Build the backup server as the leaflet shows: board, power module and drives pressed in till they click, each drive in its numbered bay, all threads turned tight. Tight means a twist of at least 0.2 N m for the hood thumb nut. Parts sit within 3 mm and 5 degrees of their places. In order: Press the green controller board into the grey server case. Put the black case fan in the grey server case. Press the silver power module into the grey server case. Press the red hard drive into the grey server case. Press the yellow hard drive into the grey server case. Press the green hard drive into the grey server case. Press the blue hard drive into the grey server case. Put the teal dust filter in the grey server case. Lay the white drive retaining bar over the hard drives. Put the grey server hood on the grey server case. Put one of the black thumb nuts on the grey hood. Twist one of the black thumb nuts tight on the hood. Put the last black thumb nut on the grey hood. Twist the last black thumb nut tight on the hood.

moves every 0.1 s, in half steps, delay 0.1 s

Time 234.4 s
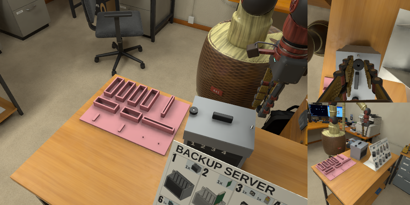C546 R578610356500600499478499402024e597484443

R499544502
R498556504
R498550504
R499538506
R500524504
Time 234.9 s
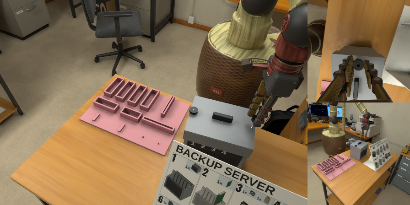C546 R578621355501600499478500402024e595488437

R500516504
R500514504
hold
hold
hold
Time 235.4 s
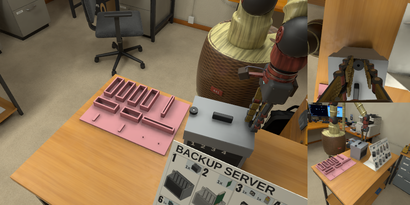C546 R578627356500600499478499402024e595489435

hold
R501502503
R501506503500504500500
R498502504500526500500
R498502504500554500500
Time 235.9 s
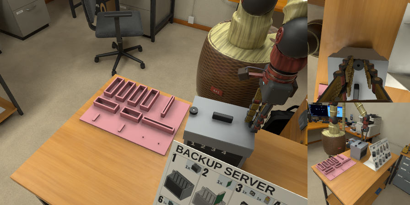C546 R578627356500600499477499403024e595489434

R498502504500582500500
R498502504500600500500
R498502504500606500500
R499502502500608500500
R499502502500608500500
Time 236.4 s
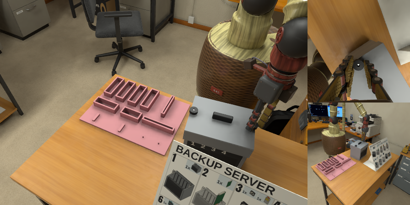C546 R578627356500600499417499444024e595489434

R499502502500608500500
R499502502501610498500
R499502502498610499500
R499502502498608499500
R499502502498608499500
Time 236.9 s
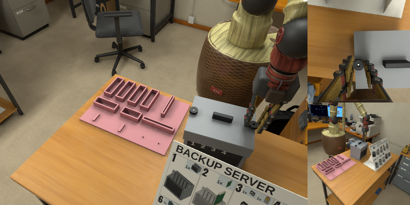C546 R578627356500600499409500540024e595490434

R499502502500610500500
R499502502500610500500
R499502502498608499500
R497502501498608499500
R497502501500608500500
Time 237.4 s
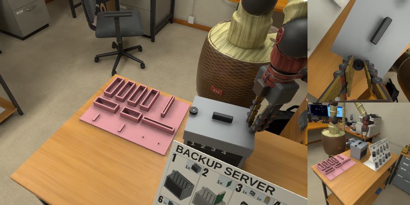C546 R578627356500600499485501599024e595490434

R497502501500610500500
R497502501500610500500
R497502501500608500500
R497502501500608500500
R496502503500606500500
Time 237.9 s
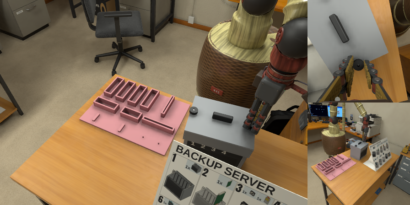C546 R578627356501600499575500566024e595490434

R496502503500592500500
R496502503500572500511
R496502503500542500500
hold
hold
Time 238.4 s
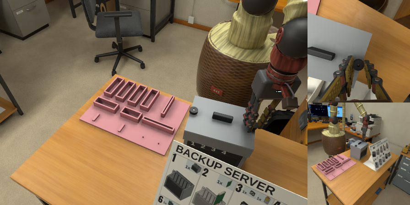C546 R578627356501600499600499499024e595490434

hold
hold
hold
hold
R501496503
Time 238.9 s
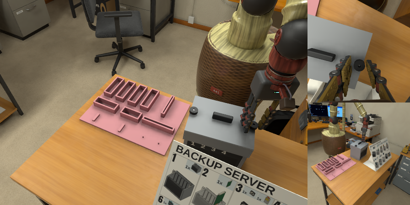C546 R578628356501600499600499498035e595490434

hold
hold
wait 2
R501496503500466500500
R501498503500430500500
R499498502500408500500
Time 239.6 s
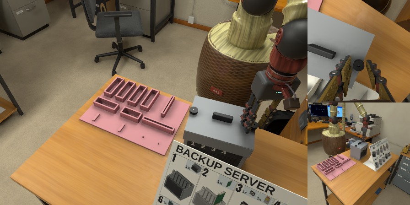C546 R578628356501600499599500516035e595490434

R499496502500396500500
R498496504497390501500
R500496504498388499500
R500496504500388500500
R499496502499388502500
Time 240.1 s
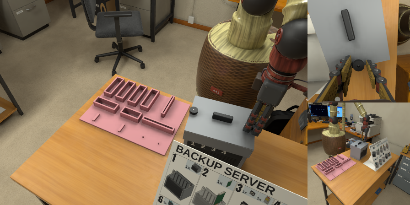C546 R578628356501600499541501591035e595490434

R501498503500388500500
R501498503500390500500
R499496502500390500500
R498496504500388500500
R498496504500388500500
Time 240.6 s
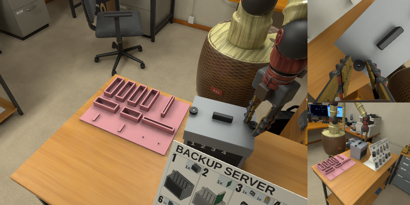C546 R578628355501600499442501582035e595490434

R500498504499388502500
R501498503499388502500
R501496503500390500500
R499496502500390500500
R498496504500388500500
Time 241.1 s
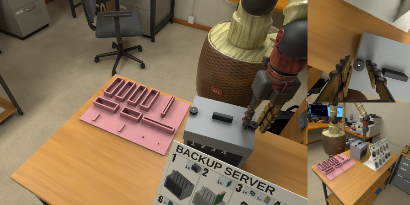C546 R578628356500600499400500492035e595490434

R500498504500388500500
R501496503500388500500
R501496503500388500500
R499496502498390499500
R498498504498390499500
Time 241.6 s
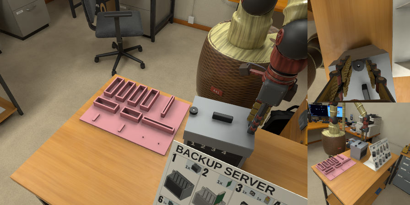C546 R578628356500600499458500409035e595490434

R500498504499388502500
R501496503499388502500
R501496503500390500500
R499496502500402500500
R498498504500418500500
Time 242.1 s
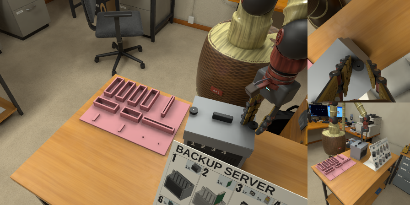C546 R578628356500600499555499417035e595490434

R500496504498452499500
R500496504498484499500
R501496503500498500500
R501498503500500500483
hold
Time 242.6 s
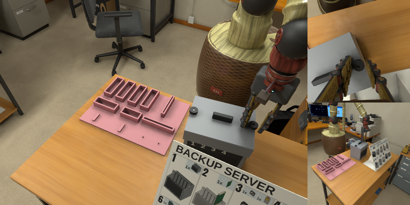C546 R578628356501600499578499437035e595490434

hold
R498496504
hold
hold
hold
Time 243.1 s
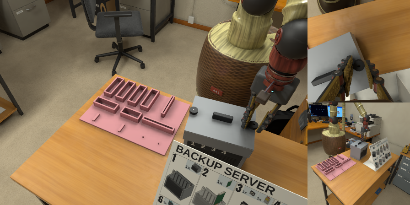C546 R578628356501600499577499437026e595490434

hold
hold
R498496504500500500492
R498496504500506500500
R498496504500534500500
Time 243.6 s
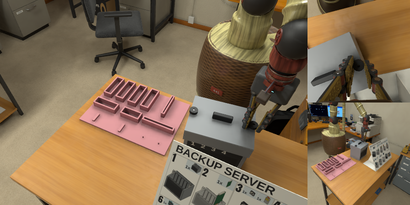C546 R578628356501600499577499436024e595490434

R500496504500566500500
R500496504500592500500
R501496503500606500500
R501496503500612500500
R501496503501612498500
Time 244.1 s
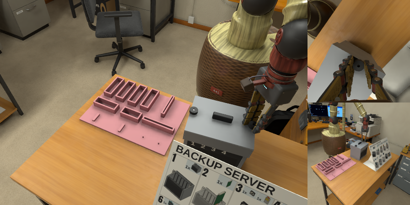C546 R578628356500600498514498401024e595490435

R501496503501612498500
R501496503501612498500
R501496503501612498500
R501496503501612498500
R501496503501610498500
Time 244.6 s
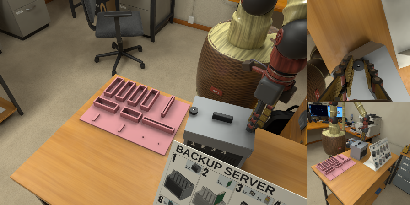C546 R578628356500600499421499438024e595490434

R501496503501610498500
R501496503498612499500
R501496503498612499500
R501496503499612497500
R499496502499612497500
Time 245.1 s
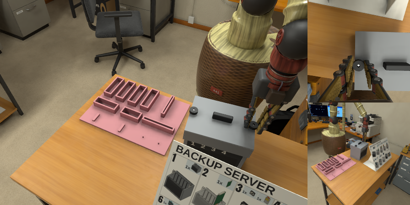C546 R578628356500600499407500536024e595490434

R499494502498612499500
R499494502498612499500
R499494502498612499500
R499494502498612499500
R499494502498612499500
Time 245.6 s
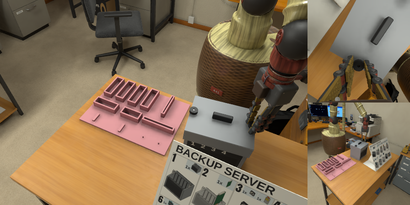C546 R578628356500600499485501599024e595490434

R499494502500612500500
R499494502500610500500
R499494502500610500500
R499494502500612500500
R499494502500610500500
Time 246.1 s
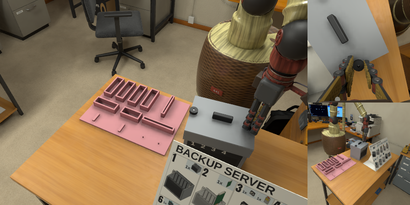C546 R578628356501600499578500563024e595490434

R499494502500600500500
R499494502500582500511
R499494502500548500500
R499494502500518500500
Re498494490
